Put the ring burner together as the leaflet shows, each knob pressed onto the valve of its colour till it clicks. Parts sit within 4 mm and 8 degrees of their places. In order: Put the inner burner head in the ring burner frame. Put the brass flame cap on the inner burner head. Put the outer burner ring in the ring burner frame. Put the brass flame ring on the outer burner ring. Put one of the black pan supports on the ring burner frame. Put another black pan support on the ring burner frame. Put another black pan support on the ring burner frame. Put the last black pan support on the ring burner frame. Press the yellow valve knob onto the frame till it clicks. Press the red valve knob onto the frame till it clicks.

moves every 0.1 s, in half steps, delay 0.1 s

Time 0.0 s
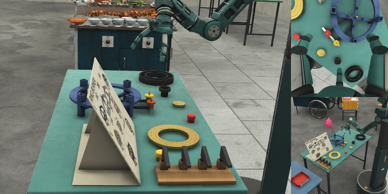C520 R514594645473596491455496589148t500416653i573542653m427542653e576573679

hold
B497500504
B490500515
B479499531
R507498496 B469499546
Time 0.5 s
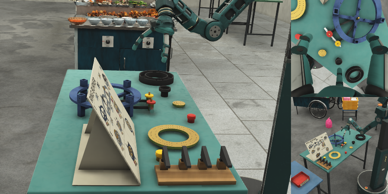C520 R521595636474596489450497587148t500416653i573542653m427542653e580573675

R510496493 B460498558
B453497567
R506496497 B449497575
R503498500 B448496576
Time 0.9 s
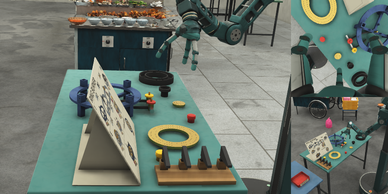C520 R553594606476596484434496575148t500416653i573542653m427542653e602573658

B448496575
B451497569
B457497560
B465498552
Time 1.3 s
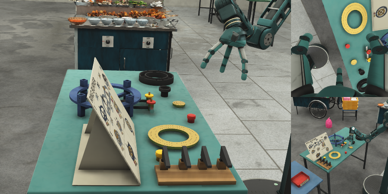C520 R586594587479596480422496563148t500416653i573542653m427542653e628573645

R494502503 B473499539
B484499522
R492502503 B495499511
R492502503 B506500511
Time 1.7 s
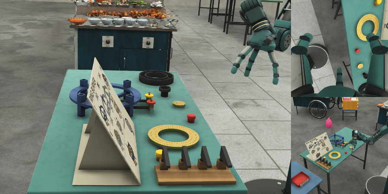C520 R602594580480596479417495556148t500416653i573542653m427542653e639573641

B515500523
R496502499 B525500540
R499502496 B533501554
R500502494 B540502567
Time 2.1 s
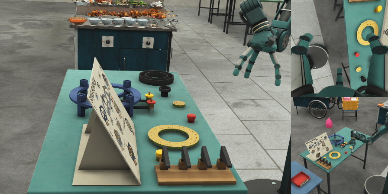C520 R603594568483596476411496546148t500416653i573542653m427542653e634573634

B545503575
B548503578
B549504579
R501500499 B548504578
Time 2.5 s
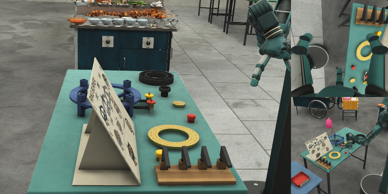C520 R609594546488596474404496529148t500416653i573542653m427542653e627573615

B544503572
B539503562
B532502551
R501498504 B524502538
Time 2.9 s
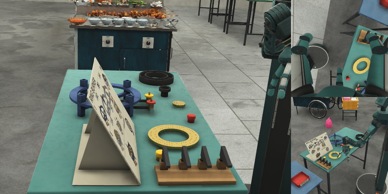C520 R620595527493596472401496510148t500416653i573542653m427542653e625573599

B515501522
R500498506 B507501507
R499498504 B510501491
B520500477
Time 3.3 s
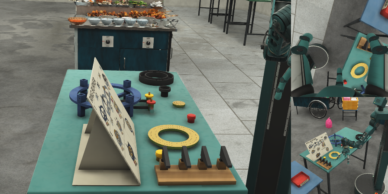C520 R620594523494596472400496507148t500416653i573542653m427542653e623573595

R496500499 B535499463
B547498450
R486506491 B557498442
B563497437
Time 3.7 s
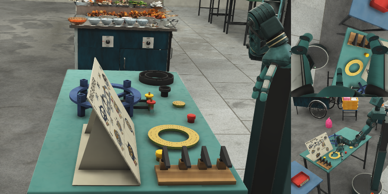C520 R590594518490596473402496519148t500416653i573542653m427542653e601573588

B566497434
R500498506 B565496433
B561497437
B554497444
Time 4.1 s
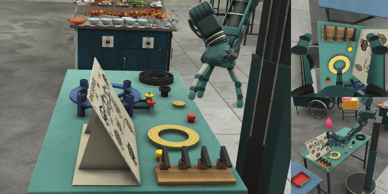C520 R538595516486596475408496538148t500416653i573542653m427542653e567573584

B544498456
B532499467
R510496501 B518499482
hold
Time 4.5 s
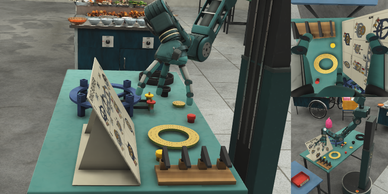C520 R517595519484596477411497546148t500416653i573542653m427542653e548573584

R513494501
R508496500
hold
hold
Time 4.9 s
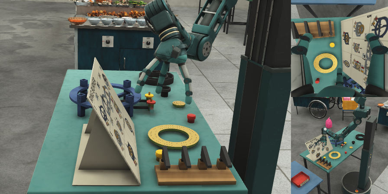C520 R519594519483596477411496546148t500416653i573542653m427542653e549573584

hold
hold
hold
hold
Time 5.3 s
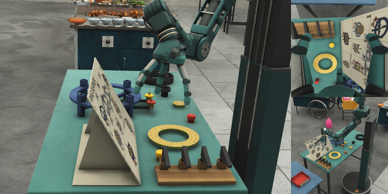C520 R518594519483596477411496546148t500416653i573542653m427542653e549573584

hold
R497506514500506497500t500502500i498499500m502499500 B500500500
R493512532501514493500t500508500i493496500m507496500
R491520559503524489500t500512500i490494500m510494500
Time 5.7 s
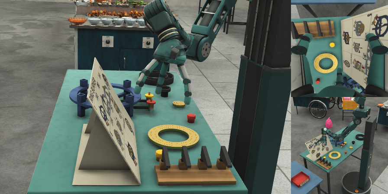C520 R518596523485596478414498552141t500421653i568539653m432539653e549574586

R491526579506534486500t500511500i490494500m510495500
R491530596506542483500t500508500i491495500m509495500
R490534606506546480500t500505500i491495500m509495500
R490536612506550480500t500505500i491495500m509495500
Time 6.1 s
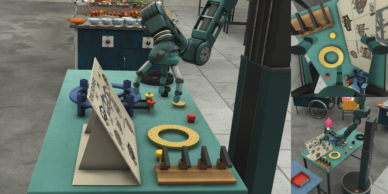C520 R516602541491598484431505572118t500431653i558533653m442533653e552581598

R491534613504550482500t500506500i491495500m509495500
R494534613506550483500t500507500i491495500m509495500
R495532612506550483500t500508500i490494500m510494500
R498532612506552486500t500508500i490494500m510494500
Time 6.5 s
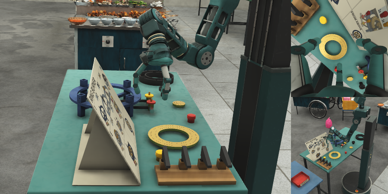C520 R515609567500599489466510594093t500441653i545526653m455526653e559588612

R498530612506552486500t500508500i496498500m504498500
R499530613506554486500t500508500i496498500m504498500
R501530612506554489500t500508500
R504530612507554490500t500502500i493496499m506496499
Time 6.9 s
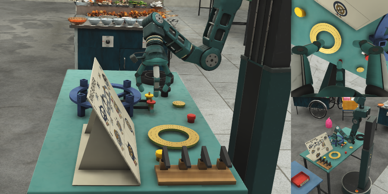C520 R516616591506599491505509599079t500450653i541523653m459523653e569591622

R507528612506554492500t500516497i477486493m523486493
R508526613507556493500t500502500i499499500m502499500
R509526612507556493500t500501500i506504501m494503501
R509526612509556494500
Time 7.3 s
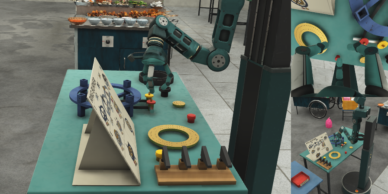C520 R518620611508599491540505592065t500455652i534519652m467519652e579592626

R511524610509556494500
R512524612508556497500
R515524612508556497500
R518522612510556499500
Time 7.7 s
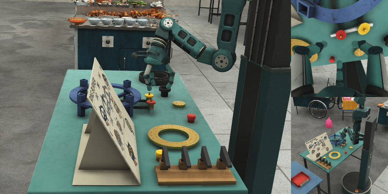C520 R521626637508599492577499564075t500454652i539523652m461523652e585592625

R521520612510556499500
R522520613510556501500
R521520612510556501500
R522518610510554501500
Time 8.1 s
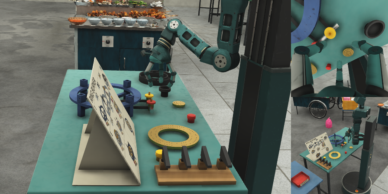C520 R525630657505600494594497533075t500454652i540523652m461523652e586592624

R524516606510550504500
R522514591510542504500
R518510575508534503500
R512506552506526503500
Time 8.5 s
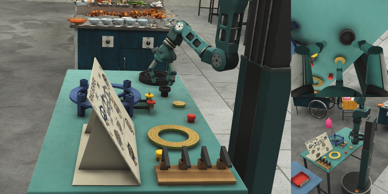C520 R530632676501600498600499502075t500454652i540523652m461523652e584592625

R508504534504516501500
R504502518503508500500
hold
hold
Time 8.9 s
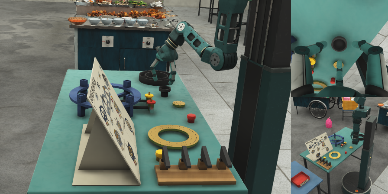C520 R532633681500600500600500494075t500454652i540523652m461523652e584592626

hold
R499514499501500501500
R499526499
R499534499
R499532499
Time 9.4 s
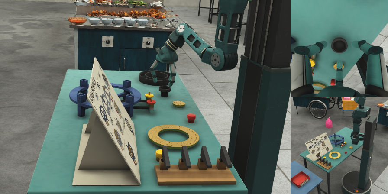C520 R531637681500600500600500494075t500454652i540523652m461523652e584592625

R500534500
R500532500t500503500i498499500m502499500
R500524500t500508500i493496500m507496500
R500514500t500512500i490494500m510494500
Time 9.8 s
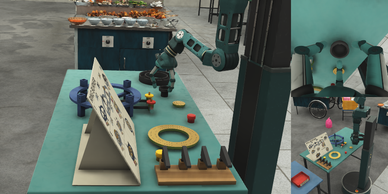C520 R531644681500600500600500494070t500457653i538522652m462522652e585592624

Rt500512500i490494500m510494500
Ri493496500
Rt500506498i492495497m508495497
Rt500515494i480489492m520489492
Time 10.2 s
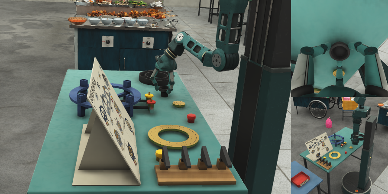C520 R531644681500600500600500494052t500466653i530517653m470517653e585592624

Rt500525489i470482484m530483484
Rt500525489i469482483m531482483
hold
Rm530483484
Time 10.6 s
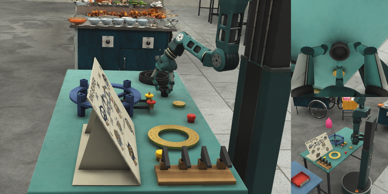C520 R531645681500600500600500494049t500468652i529516652m472516652e585592624

hold
hold
hold
R499496501
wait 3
R496484499500498500500
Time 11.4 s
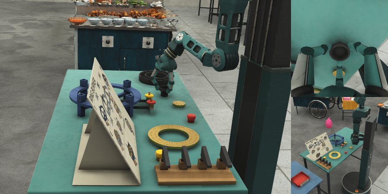C520 R531644681500600500600500494049t500468652i529516652m472516652e585592624

R486470497500496500500
R459462496500488503500
R431460493500482503500
R405458490500478503500
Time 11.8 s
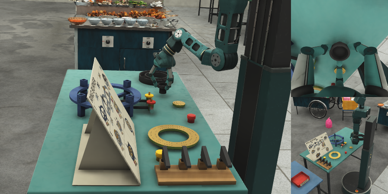C520 R525639680499600500600501500049t500468652i529516652m472516652e582592629

R391458490501476504500
R387454491504476504500
R388452490506476506500
R390452483506478506500
